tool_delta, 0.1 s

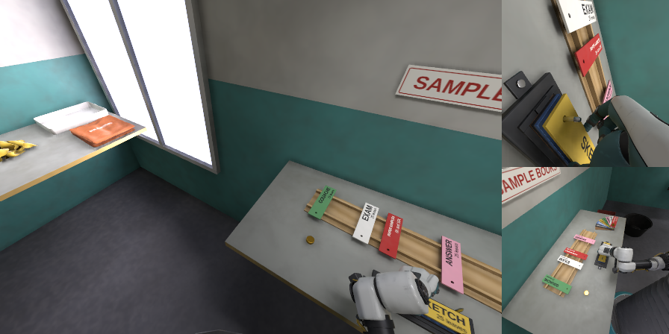R 448 623 183, 49 82 -30, 54 -1 84, 30, tips 15 15 124, 15 74 125, 6 45 63, -10 43 56, -22 42 51. Base. Camera 662, 0 64 77, 100 0 0

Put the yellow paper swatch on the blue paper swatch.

R503500504500500500485t501518497i502482496m500500501r500500500l501499501 B500500500
